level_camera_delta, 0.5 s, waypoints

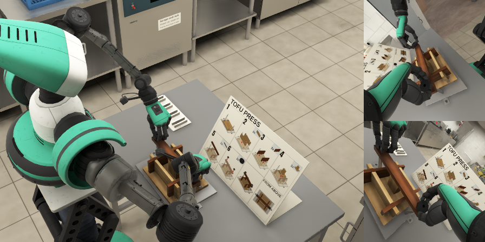R 51 1255 979, 0 100 0, 50 0 87, 29, tips 15 25 124, 24 69 126, 6 69 125, -10 43 55, -22 42 51. L -90 1256 1186, -1 100 0, -62 0 79, 29, tips 15 -25 124, 24 -68 125, 7 -69 125, -10 -43 56, -22 -42 51. Base. Camera 1409, 0 70 71, 100 -1 0

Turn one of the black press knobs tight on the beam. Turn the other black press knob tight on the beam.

R500499501499556500486t503519494i498489497m500490496r500500500l501499500 L501499501500556500485t498482495i499510498m499509497r500500500l501500500 B500500500
